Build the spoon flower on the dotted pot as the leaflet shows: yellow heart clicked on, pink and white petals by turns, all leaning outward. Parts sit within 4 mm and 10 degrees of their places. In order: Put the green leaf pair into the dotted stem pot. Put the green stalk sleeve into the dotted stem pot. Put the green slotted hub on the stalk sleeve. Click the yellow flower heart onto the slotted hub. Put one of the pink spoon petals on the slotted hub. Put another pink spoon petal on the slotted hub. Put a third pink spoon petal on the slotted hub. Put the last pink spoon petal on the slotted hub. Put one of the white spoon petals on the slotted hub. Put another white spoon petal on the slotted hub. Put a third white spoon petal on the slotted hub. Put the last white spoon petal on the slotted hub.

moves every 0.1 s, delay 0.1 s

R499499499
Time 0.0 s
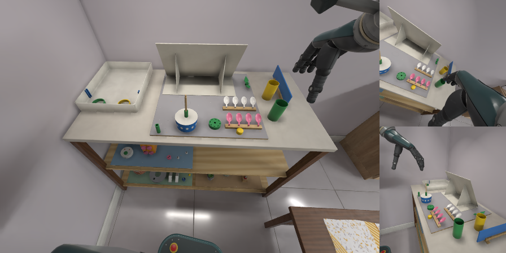C550 R568550324500600500521500598096t515488623i521606624m504606625r487607622l472604602e617540251

Rm500498500
Ri498500500m500481499r500489501l500498501
R498500499i496500500m500456485r500458494l502476507
Ri495500500m502446462r502437467l506446496
Rm502461457r503452448l507440467
Ri498500500m502484471l505464455
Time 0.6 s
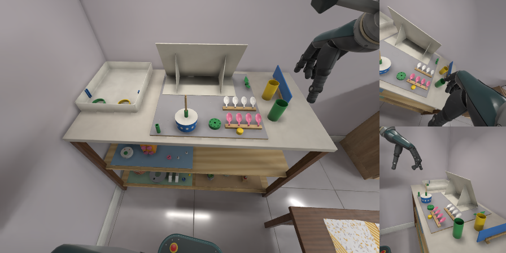C550 R568550324500600500522500598075t515488623i516605624m505551597r489548600l476560604e617540251

Rl501491467
Rm500499494l500501486
Rm500500495r500500498l500501496
Rr500500496l500501497 B502500501
Rr500500498 B509500503
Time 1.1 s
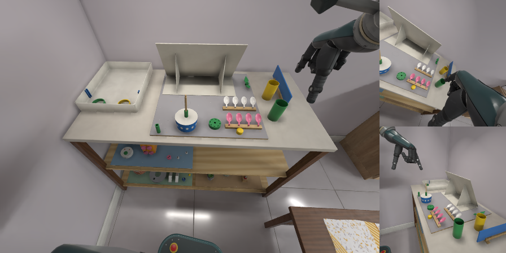C550 R568550324500600500521500598072t515488623i515606624m506543575r490540570l479538562e617540251

Rr500500498 B519500507
B529500510
B537501514
B544501516
B550501518
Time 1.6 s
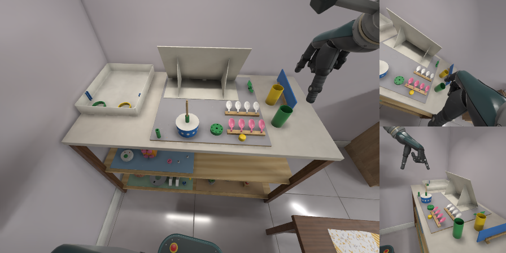C550 R568550324500600500521500598072t515488623i515606624m506543574r490540567l478539560e617540255

B554501519
B556501520
B557501520
B555501520
B552501519
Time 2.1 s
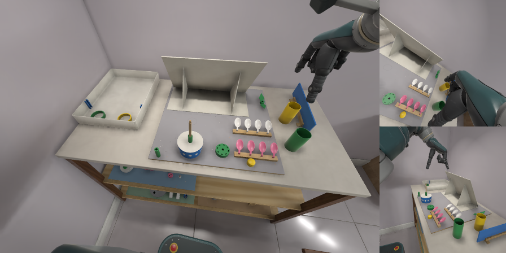C550 R568550324500600500521500598072t515488623i515606624m506543574r490540567l478539560e617540255

B548501517
B542500515
B535500512
B526500509
B517500506
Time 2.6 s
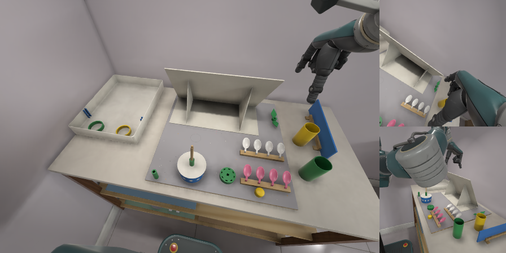C551 R568550323500600500521500598072t515488623i515606624m506543574r490540567l478539560e617540250

hold
hold
hold
hold
hold
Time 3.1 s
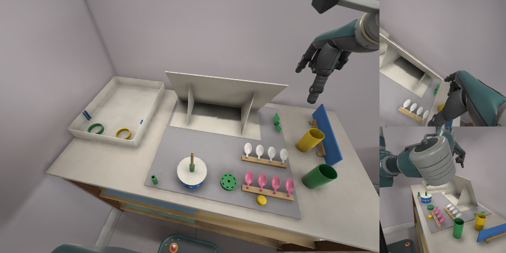C550 R568550323500600500521500598072t515488623i515606624m506543574r490540567l478539560e617540251

hold
hold
hold
hold
R500498503499504500500t500505501i500495501
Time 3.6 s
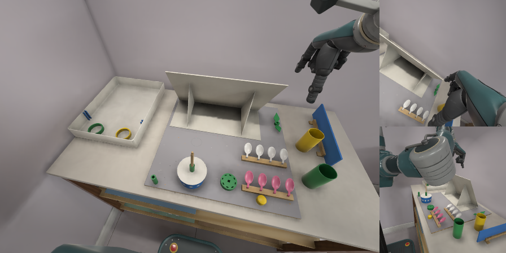C550 R568550324500600500521500598072t515488623i515606624m506543574r490540567l478539560e617540251

R502496508497509501500t500511502i500490502
R505493514495515502500t500512501i500488501
R507491517494519502500t500512500i500487500e489485518
R509490520494522503500t500510500i500489500e487476516
R509489522494525503500t500511500i500488500e486472514
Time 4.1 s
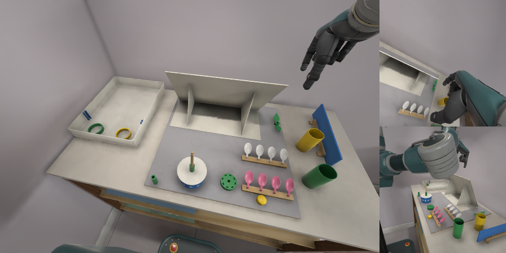C550 R571547331495600492546510588045t515505625i515587625m506543574r490540567l478539560e612534259

R510488523494526504500t500512500i500488500e484471514
R511488523494526505500t500510500i500489500e482471514
R511489522494526506500t500509500i500495500e481472513
R511489522495526506500t500501500i500496500r500500499e479473513
R511489522496526506500t501515497i502481496m500500498r500500498l501500498e478474513
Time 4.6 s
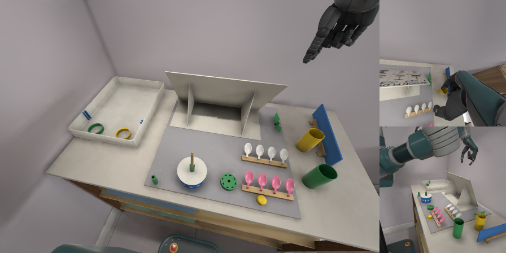C550 R576542341482597486576523561025t515519625i515574626m506543574r490540567l478539560e605522265

R511489521497525507500t500502500i500499500m500500501r500501500l501500500e477476513
R510490519497523507500t501513498i501491498m500500499r500501499l500500499e477478512
R508491517498520506500t499495501i498509502m500500501r500500501l500500501e477481512
R506493513499516504500e481487510
R504495508500512503500t499493501i499507501e487493508
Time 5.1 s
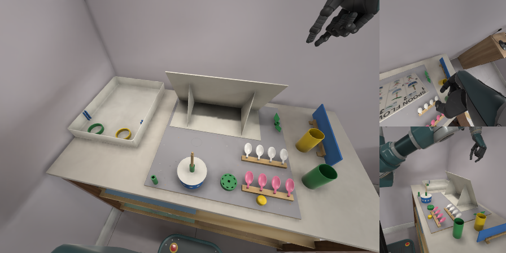C550 R582537352465593492590536524018t515524624i515570626m506543574r490540566l479539559e592509272

R502497503
R499498500500502500500
R498499499
hold
hold
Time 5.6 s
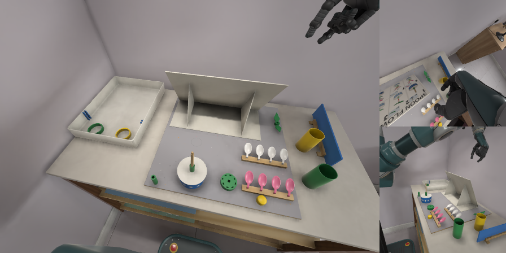C550 R582536353464593494591537519021t515521625i515572626m506543574r490540566l479539560e590508273

hold
hold
R498499498
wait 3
R501506498500505500500
R504514497500511500500
R509525495499518500500
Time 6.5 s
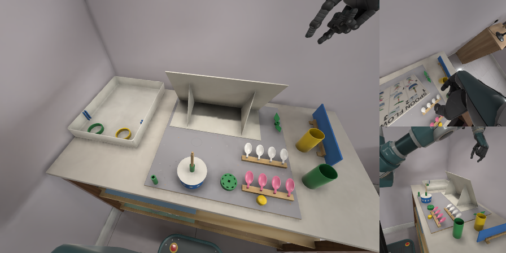C550 R583537353464593496592537515021t515521625i515572626m506543574r490540566l479539560e591509272

R512531495499523500500
R514537494499527500500e508508498
R514538494499529500500e507506498
R514537494499530501500e507509500
R513536494499530501500
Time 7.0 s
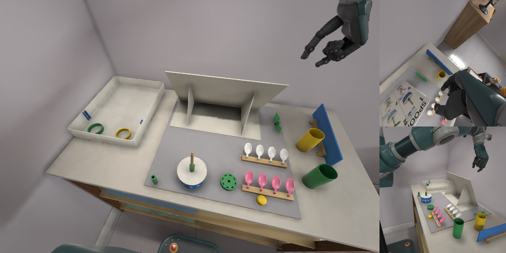C550 R589555351464593510589537475021t515521625i515572626m506543574r490540566l479539560e596513271

R512534496498530500500
R510531496498529500500
R508527497497529500500
R507524497497529500500
R505521499497529500500
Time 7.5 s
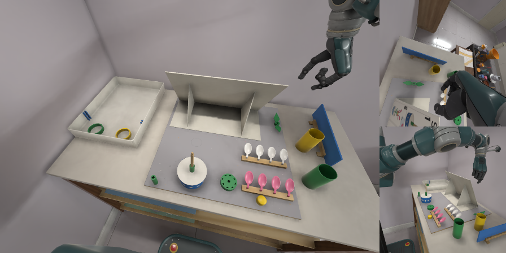C550 R595570350471593522568536436021t515521625i515572626m506543574r490540566l479539560e597519273

R504520499497529500500
R504518499497530500500
R504518499497530501500
R503518499497529502500
R503517500497529502500
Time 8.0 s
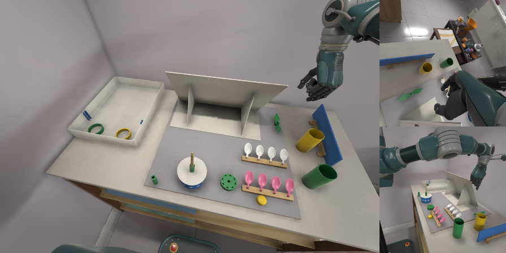C551 R599581350485594529522532408021t515521625i515572626m506543574r490540566l479539560e596527279

R503514500497529502500
R503513501497529503500
R502512501497529504500
R502511502497529504500
R501509503498528504500
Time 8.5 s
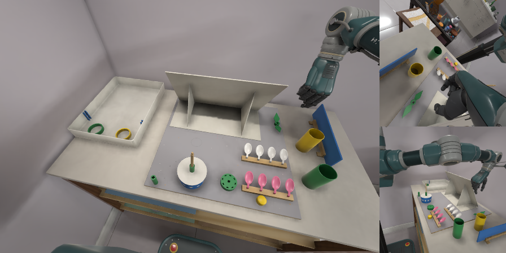C551 R601588351495596529477527407021t515521625i515572626m506543574r490540566l479539560e594532282

R501508503498528505500
R501507503499528505500
R501507503499529505500
R501506504500529505500
R500507504500529506500
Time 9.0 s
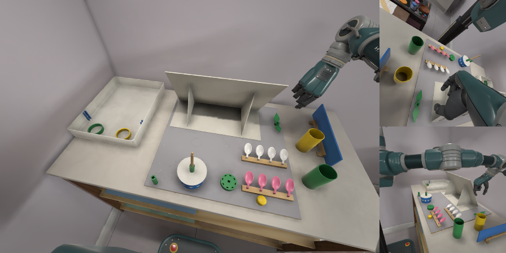C551 R603593353501596527429520432021t515521625i515572626m506543574r490540566l479539560e595539283

R499507505501528506500e510506492
R499509505501528506500e512506489
R499509507502528505500e514507487
R498511507502529505500
R498511508502529506500
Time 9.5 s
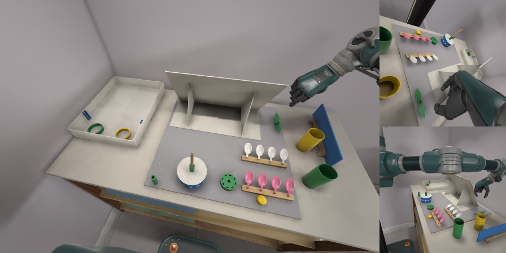C551 R604597356505596526405513470021t515521625i515572626m506543574r490540566l479539560e600541278

R498512509502528506500
R497512510503528505500
R497513510504528504500
R497515508504527504500
R498517507504524504500
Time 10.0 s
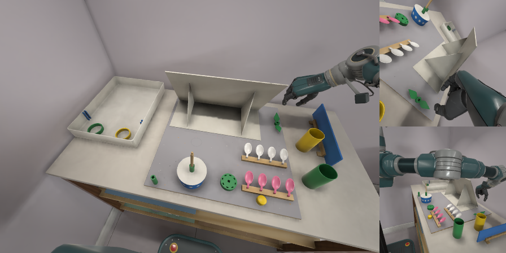C550 R604604362510596527403503524021t515521625i515572626m506543574r490540566l479539560e609544267

R498521504503516502500
R499521502502507501500
R498514500501502500500
hold
hold
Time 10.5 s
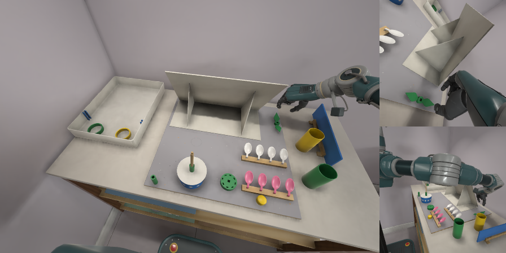C550 R603613364512595528410499543021t515521625i515572626m506543574r490540566l479539560e610547265

hold
hold
hold
R499506499
R500513498
R500520498
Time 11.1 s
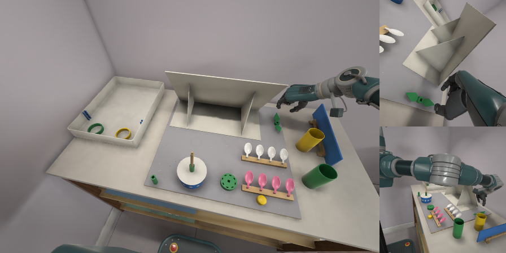C550 R604613364513595528410499543021t515521625i515572626m506543574r490540566l479539560e610548265

R501522498
R500524498
R500523498
R500520498
R500515498
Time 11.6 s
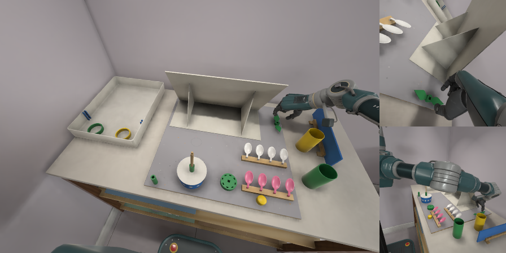C550 R604626364513595528410499543021t515521625i515572626m506543574r490540566l479539560e609555267

R500508498
R499503498
hold
R499499499
hold
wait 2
